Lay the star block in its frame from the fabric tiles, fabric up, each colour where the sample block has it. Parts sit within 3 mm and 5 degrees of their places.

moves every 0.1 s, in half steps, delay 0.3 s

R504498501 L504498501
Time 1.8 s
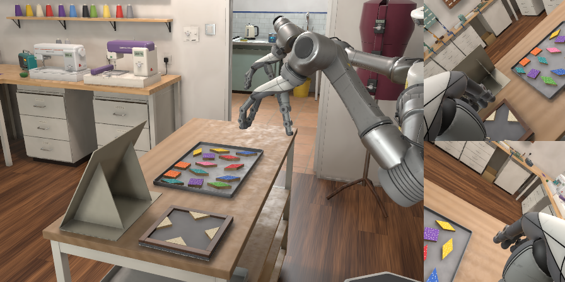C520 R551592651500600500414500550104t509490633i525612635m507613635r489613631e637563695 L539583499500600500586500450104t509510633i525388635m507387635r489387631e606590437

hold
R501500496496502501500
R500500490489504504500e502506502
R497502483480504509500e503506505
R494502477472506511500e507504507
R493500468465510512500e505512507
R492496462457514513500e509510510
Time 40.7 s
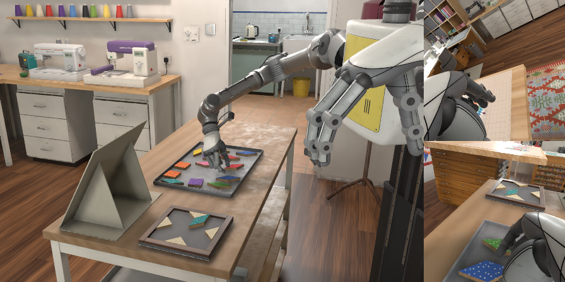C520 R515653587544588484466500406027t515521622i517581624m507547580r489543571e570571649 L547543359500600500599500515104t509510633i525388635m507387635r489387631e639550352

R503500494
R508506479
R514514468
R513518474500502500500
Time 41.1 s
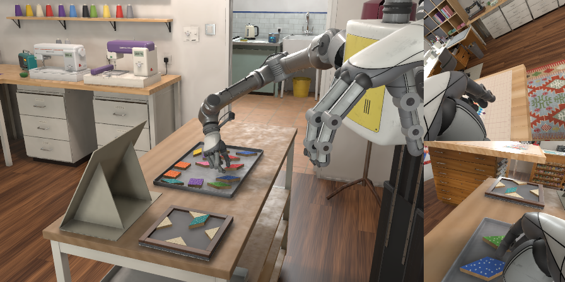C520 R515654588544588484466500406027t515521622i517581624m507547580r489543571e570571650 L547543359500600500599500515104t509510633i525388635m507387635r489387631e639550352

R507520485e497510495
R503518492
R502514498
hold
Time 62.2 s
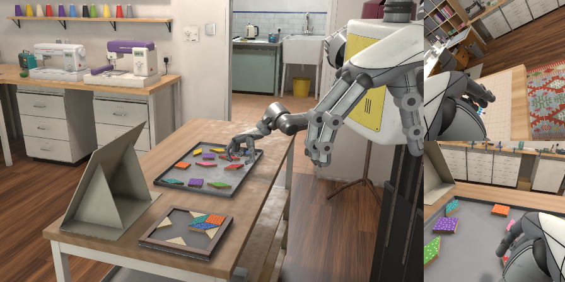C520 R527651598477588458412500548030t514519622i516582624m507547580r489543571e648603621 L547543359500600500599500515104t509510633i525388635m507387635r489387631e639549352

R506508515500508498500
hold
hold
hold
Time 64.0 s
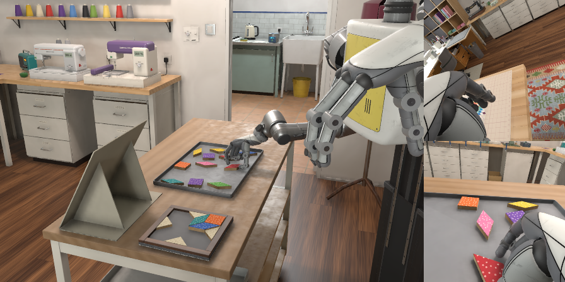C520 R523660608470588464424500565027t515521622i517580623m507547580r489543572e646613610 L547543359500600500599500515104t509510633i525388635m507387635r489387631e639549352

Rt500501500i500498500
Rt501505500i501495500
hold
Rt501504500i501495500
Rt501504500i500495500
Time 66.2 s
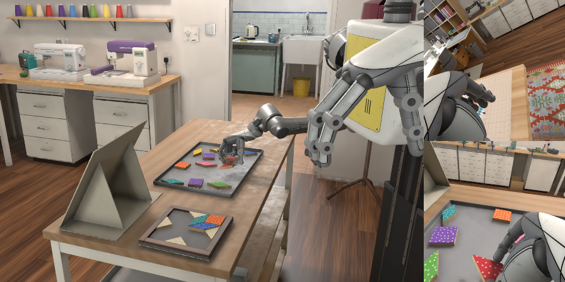C520 R516651591477588459413500549015t516528622i518572624m507547572r489544564e636612619 L547543359500600500599500515104t509510633i525388635m507387635r489387631e639549352

R462498404498468500500
R462498404498468502500i501494498
R460498404498468502500m500500499
R460498404498468500500
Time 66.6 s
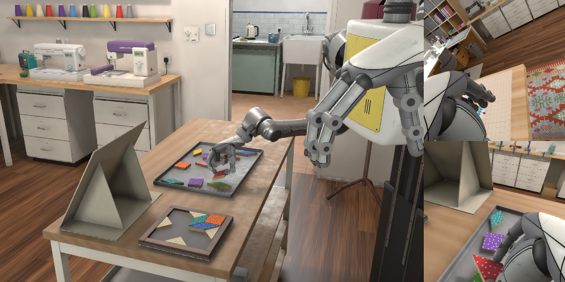C520 R508651569488589455403500526015t516528623i518572624m507548571r489545563e619616621 L547543359500600500599500515104t509510633i525388635m507387635r489387631e639549352

R460498404500468500500
R460498404500468500500
R460498402498468500500
R462498404498468500500
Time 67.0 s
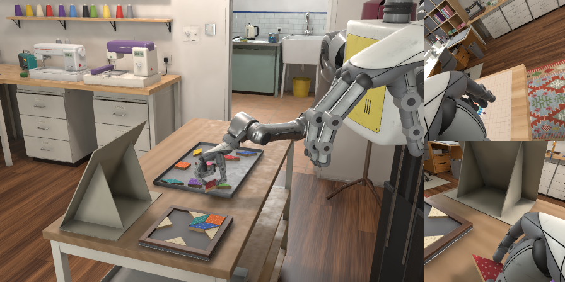C520 R500651548499588453400500502015t516528623i518572624m507548570r489545562e599619619 L547543359500600500599500515104t509510633i525388635m507387635r489387631e639550352

R461500406498468502500
R465500419498472502500
R471502432498478500500
R479506448498484500500
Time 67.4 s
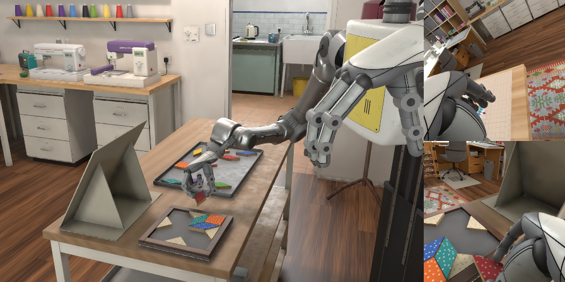C520 R491651526510589455402500478015t516528623i518572624m507548570r489545562e578620612 L547543358500600500599500515104t509510633i525388635m507387635r489387631e639550352

R486508463500488500500
R495504483500492502500
Rt500505499i500495499
Rt500504499i500497499m500500501
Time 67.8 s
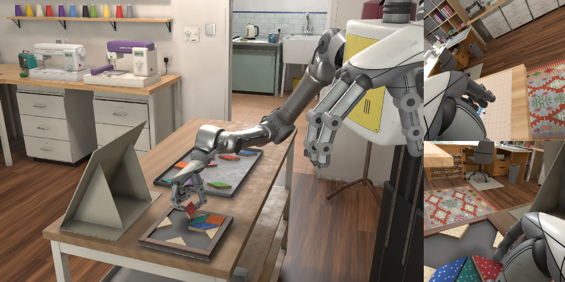C520 R485652511518588457408500462015t516528623i518572624m507548570r489545562e562619605 L547543358500600500599500515104t509510633i525388635m507387635r489387631e639550352

R500498502m500500502r500500501
R500500502m500499503r500500502
R499502504496502501500
R499504506493504503500
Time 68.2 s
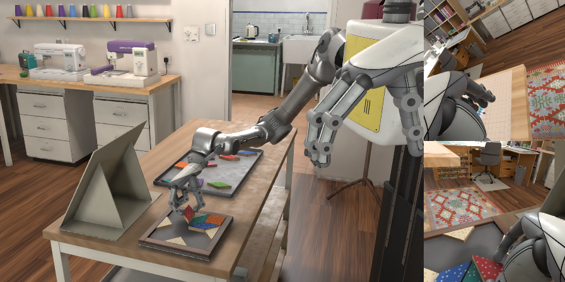C520 R485653509519588458409500458015t516528623i518572624m507548570r489545562e560618604 L547543359500600500599500515104t509510633i525388635m507387635r489387631e639550352

R499506504493502503500
R502508502
R502508500
R504506499
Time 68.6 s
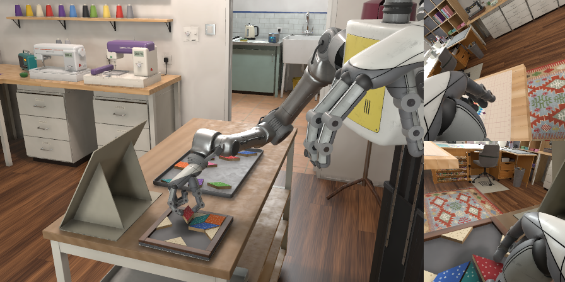C520 R484654509518588455409498460015t516528623i518572624m507547573r489545564e562619604 L547543358500600500599500515104t509510633i525388635m507387635r489387631e639550352

R502504498
R502504500
R502504502
R503504505
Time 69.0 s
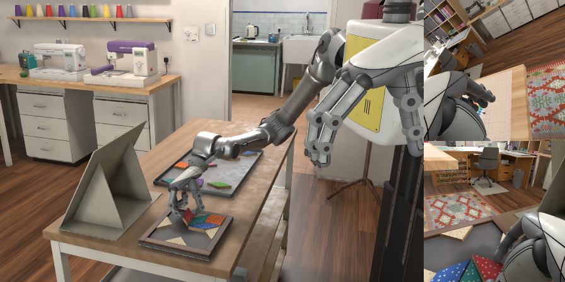C520 R484655508517587454409497460015t516528623i518572624m507547573r489545564e563620603 L547543358500600500599500515104t509510633i525388635m507387635r489387631e639550352

R503504505
hold
R502502502
hold
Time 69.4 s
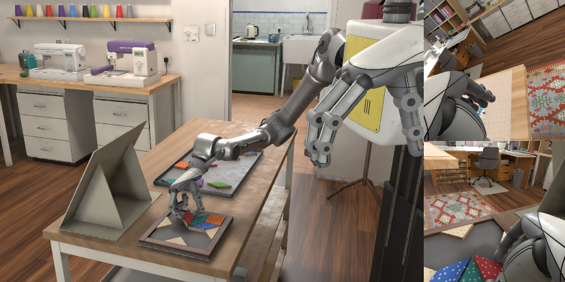C520 R484657508517587454409497460015t516528623i518572624m507547573r489545564e563620603 L547543358500600500599500515104t509510633i525388635m507387635r489387631e639550352

hold
hold
hold
R502498502t500502499i500498499
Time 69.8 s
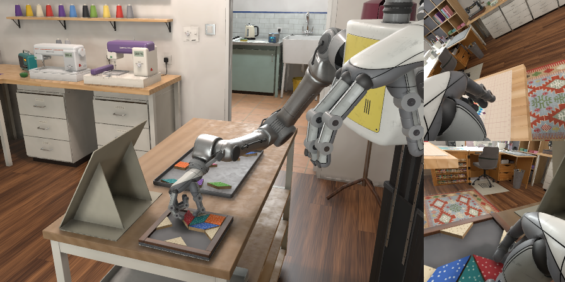C520 R484657509517587454409497460015t516529622i518572624m507547573r489545564e563620603 L547543358500600500599500515104t509510633i525388635m507387635r489387631e639550352

Rt500500501i500499500
Rt500499500i500501500
hold
Rt500498500i500502500
Rt500497500i500504500m500500502r500499502
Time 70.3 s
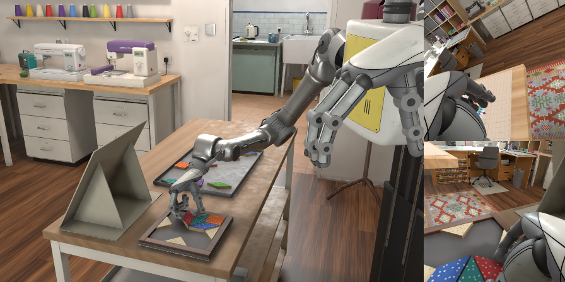C520 R484657509517587454409497460015t516528623i518572624m507547573r489545564e563620603 L547543358500600500599500515104t509510633i525388635m507387635r489387631e639550352

Rt499494500i499506500m500500504r500499504
Rt499492500i499506500m500500505r500499505
Rt499492500m500500504r500499504
Rt499494500m500500503
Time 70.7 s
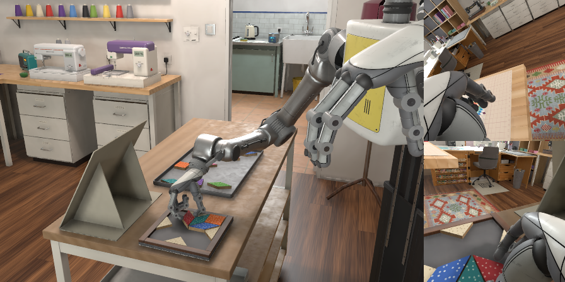C520 R484657509517587454409497460019t516526622i517576624m507547574r489545566e563620603 L547543358500600500599500515104t509510633i525388635m507387635r489387631e639550352

Rr500500502
Ri500500499m500500501r500500501
R502494502
R502482502
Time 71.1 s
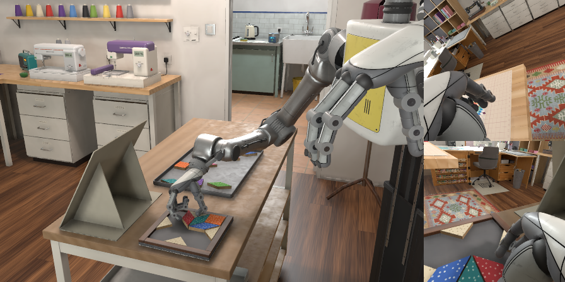C520 R484657509517587454409497460029t515519622i517580624m507547579r489544571e563620603 L547543358500600500599500515104t509510633i525388635m507387635r489387631e639550352

R502474513500502500500t500501500
R502474535500504500500t501503500
R506478560500504500500
R506486582500506500500
R506492594500508500500
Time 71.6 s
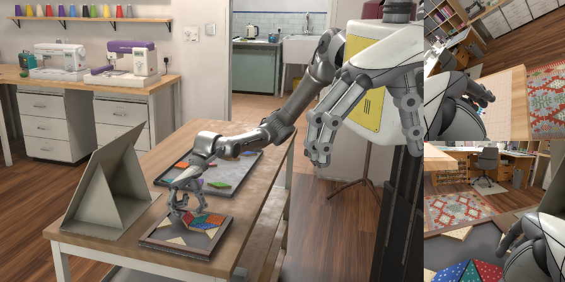C520 R484654510517587454408497460030t514518622i517580623m507547580r489544571e563619604 L547543358500600500599500515104t509510633i525388635m507387635r489387631e639550352

R507496603500508500500
R508498607500508500500
R508500607500508498500
R506500607500508498500
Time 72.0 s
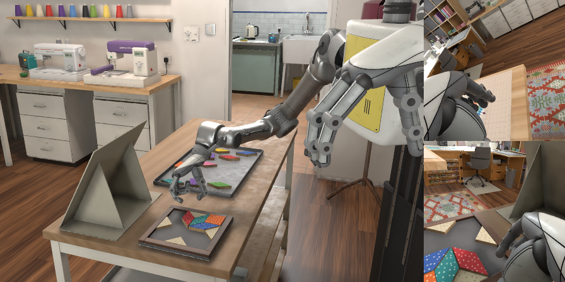C520 R485651526515587453406497465027t515520622i517580623m507547580r489544571e569615616 L547543359500600500599500514104t509510633i525388635m507387635r489387631e639550352

R506500607502508500500
R506498607502508500500
R508498607500508498500
R508500609500508498500
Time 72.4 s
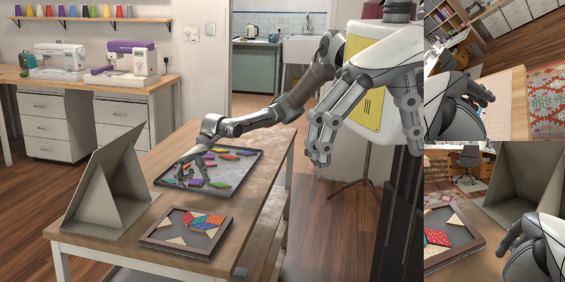C520 R486651549512587453404498471027t515520622i517580623m507547580r489544571e577606630 L547543359500600500599500515104t509510633i525388635m507387635r489387631e639550352

R506500607500508500500
R506498607500508500500
R508498607500508498500
R508500607502508498500
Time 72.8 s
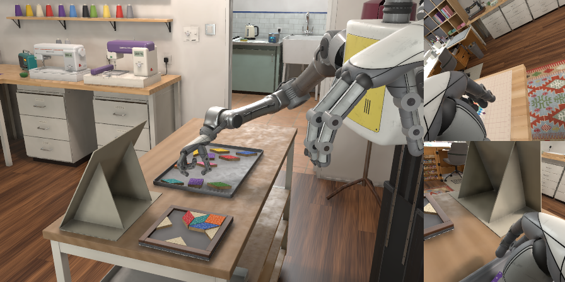C520 R487651572510588453403498476027t515520622i517580623m507547580r489544571e584594642 L547543359500600500599500515104t509510633i525388635m507387635r489387631e639550352

R507500605502508500500
R506498607500510500500
R508498607500510498500
R506498607502508498500
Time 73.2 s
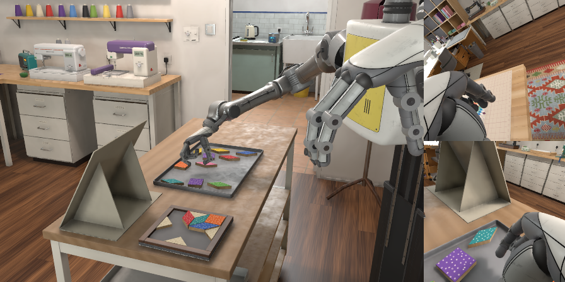C520 R488651595507588453402499482027t515520622i517580623m507547580r489544571e589580650 L547543359500600500599500515104t509510633i525388635m507387635r489387631e639550352

R506500607502508498500
R507500605500508498500
R509502601500508498500
R509504593502508500500
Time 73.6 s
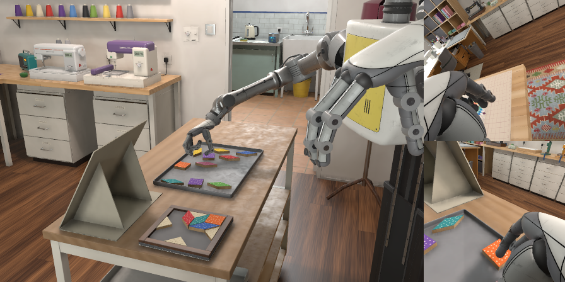C520 R489651618504588452401499489027t515520622i517580623m507547580r489544571e591572654 L547543359500600500599500515104t509510633i525388635m507387635r489387631e639550352

R506504582502506500500
R505506566502504498500
R502510547502504498500
R503510529
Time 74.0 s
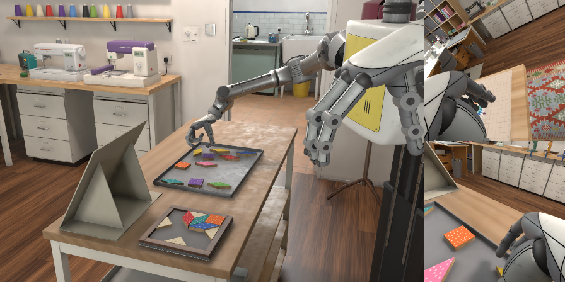C520 R489652640502588452400499495027t515520622i517580623m507547580r489544571e593574653 L547543359500600500599500515104t509510633i525388635m507387635r489387631e639550352

hold
hold
hold
hold
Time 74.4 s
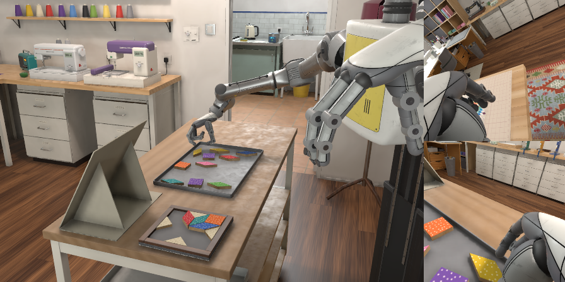C520 R490654651501588453400500498027t515520622i517580623m507547580r489544571e591577652 L547543359500600500599500515104t509510633i525388635m507387635r489387631e639550352

hold
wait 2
R502496498
hold
hold
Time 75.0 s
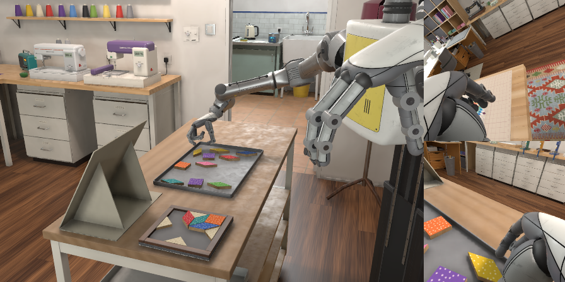C520 R490654651501588453400500498027t515520622i517580623m507547580r489544571e591577652 L547543359500600500599500515104t509510633i525388635m507387635r489387631e639550352

hold
R492508488
R484516477
R486516477e485506495
R492512486
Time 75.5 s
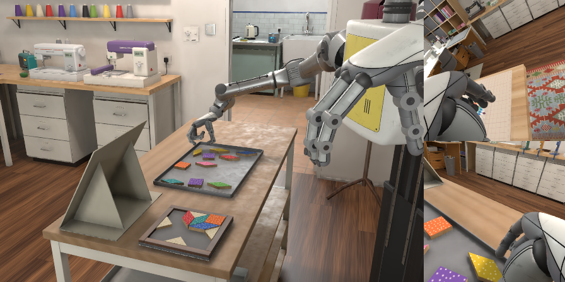C520 R490654651501588453400500498027t515520622i517580623m507547580r489544571e591577652 L547543359500600500599500515104t509510633i525388635m507387635r489387631e639550352

R499512494
R502512498
R504510501
R506508501
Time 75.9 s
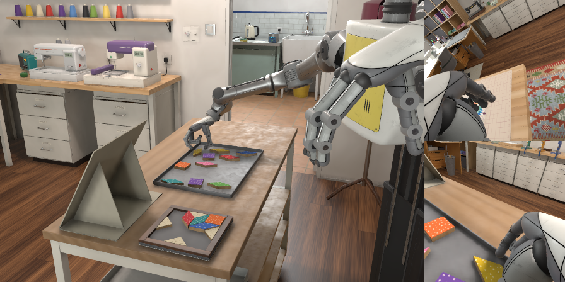C520 R487657647501588453400500498027t515520622i517580623m507547580r489544571e588579651 L547543359500600500599500515104t509510633i525388635m507387635r489387631e639550352

R506504499
hold
R502498500
hold
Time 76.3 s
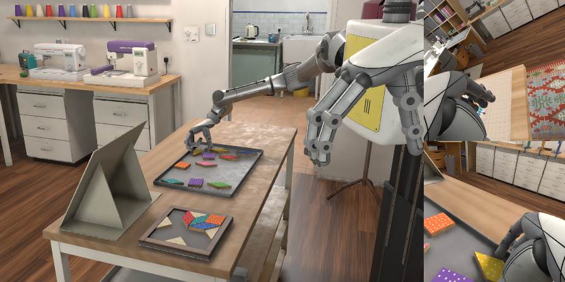C520 R487660647501588453400500498027t515520622i517580623m507547580r489544571e588581650 L547543359500600500599500515104t509510633i525388635m507387635r489387631e639550352

Ri500499500
Rt501504500i501495500
hold
Rt501504500i501496500
Rt500504500i500496500
Rt501504500i500496500
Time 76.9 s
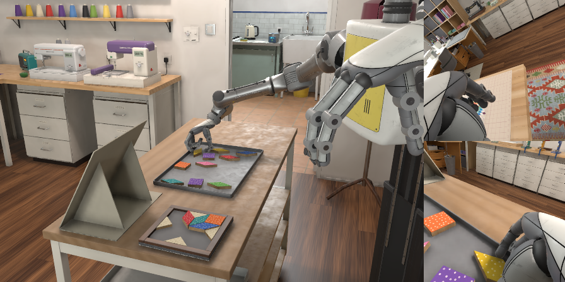C520 R488660647501588453400500498025t515521622i517579623m507547580r489544571e588581650 L547543359500600500599500515104t509510633i525388635m507387635r489387631e639550352

Rt501504500i500496500
Rt501504500i501496500
Rt500501500i500499500
Rt500502499i500498499m500500498r500500498
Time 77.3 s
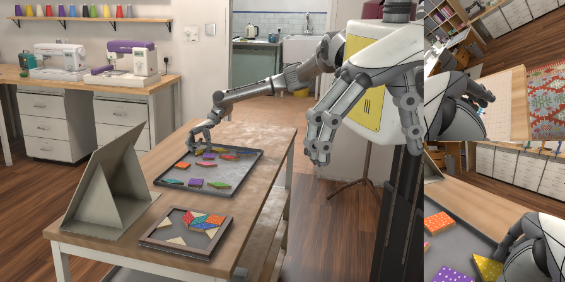C520 R488660647501588453400500498017t516527622i518573623m507547580r489544571e588581650 L547543359500600500599500515104t509510633i525388635m507387635r489387631e639550352

R502498500m500500497r500500497
R502488500t500503499i500497499m500500496r500500497
R501476496m500500497r500500497
R499464482500496500500m500500497
R498462463500488500500r500501498
R496468438500482500500
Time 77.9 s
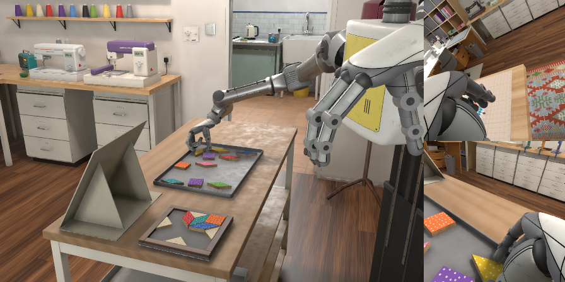C520 R488659647501588453400500498015t516528622i518572623m507547577r489544568e589580650 L547543359500600500599500515104t509510633i525388635m507387635r489387631e639550352

R492478415498478500500
R491486401498476500500t500504500i500497499
R492492395498474502500i500496499m500501499r500500499e477506494
R492496393500474502500t500505499i501495499m500501498r500500498e469508493
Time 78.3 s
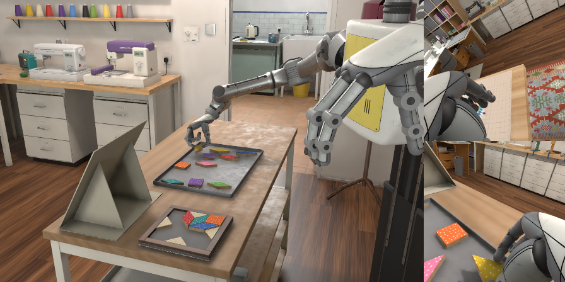C520 R487652639505589454400500491015t516528622i518572623m507547574r489544566e589576652 L547543359500600500599500515104t509510633i525388635m507387635r489387631e639550352

R492498395500476500500t500505499m500501497r500501498
R490498395500476500500i501494498r500501498
R490498393498474500500t500505499i500495498
R490498393498474500500t500504499i500496499
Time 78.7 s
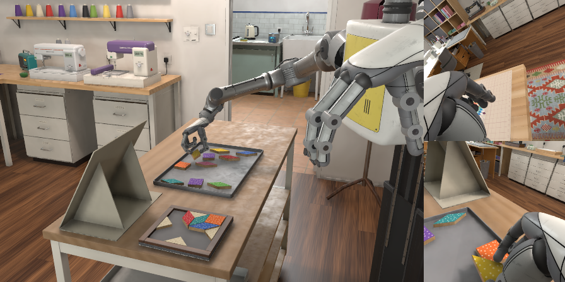C520 R485651617513588455404500472015t516528622i518572624m507548573r489545565e584577651 L547543359500600500599500515104t509510633i525388635m507387635r489387631e639550352

R492498393500474500500t501505499
R492498393500476500500
R492496393500476502500t500504499m500500501r500500501
R490496395500474502500t500503499
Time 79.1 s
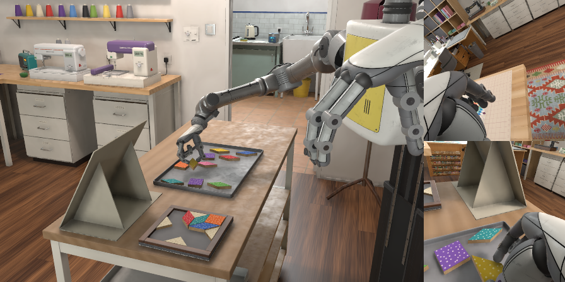C520 R483651594522588458411500454015t516528623i518572624m507548571r489546563e576582647 L547543359500600500599500515104t509510633i525388635m507387635r489387631e639550352

R490498395498474500500t500503499m500499502r500499502
R492498393498476500500t500503499
R492498393500476502500
R492496395500476502500
